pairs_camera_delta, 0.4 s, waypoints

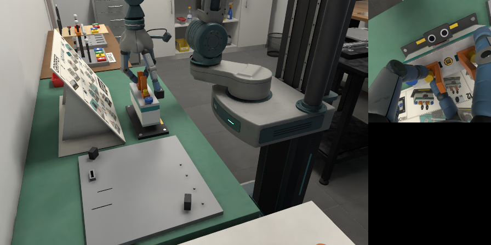R -148 -150 939, 0 85 53, -76 34 -55, 11, tips 0 -16 156, 99 0 156, 0 14 157, -98 0 156. Base. Camera 1359, -1 -85 -53

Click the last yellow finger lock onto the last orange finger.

position x=+0 y=+8 z=+5 grip=-11 thumb thumb_x=+0 thumb_y=+6 thumb_z=-3 index index_x=+0 index_y=+0 index_z=+0 middle middle_x=+0 middle_y=-10 middle_z=-5 ring ring_x=+0 ring_y=+0 ring_z=-1 | base forward=+0 left=+0 turn_left=+0.0
